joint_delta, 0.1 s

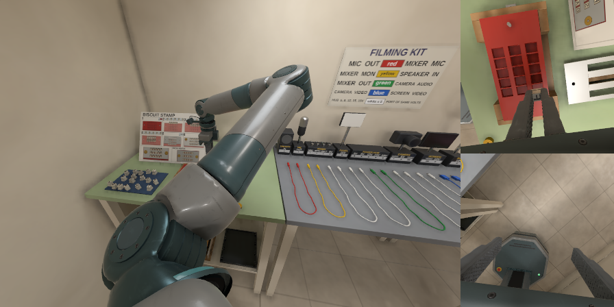R joints 118 29 -90 107 -63 95 -101, 513 -95 258, 0 0 -100, 0 -100 0, 128. L joints 115 13 97 107 70 72 25, 333 675 109, 0 0 -100, 63 78 0, 15. Torso joints 618. Base. Head 60 31. Camera 100 79 527, 43 74 -51, 86 -50 0

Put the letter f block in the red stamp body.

R500500500500500500500500 L494503507499507495498485
